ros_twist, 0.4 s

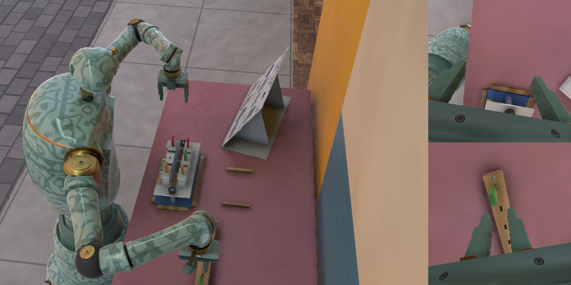R 431 -502 968, 0 2 -100, -98 21 0, 22. L 384 258 991, -1 1 -100, 98 -22 -1, 90. Base. Camera 386 -1251 2244, 8 70 -71, 100 -10 1

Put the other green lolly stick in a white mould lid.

right_twist: {linear: {x: 0.004, y: -0.046, z: -0.008}, angular: {x: 0.00, y: 0.00, z: 0.00}}
right_gripper: {position: 0.022}
left_twist: {linear: {x: 0.000, y: 0.000, z: 0.000}, angular: {x: 0.00, y: 0.00, z: 0.00}}
left_gripper: {position: 0.090}
cmd_vel: {linear: {x: 0.000, y: 0.000}, angular: {z: 0.000}}
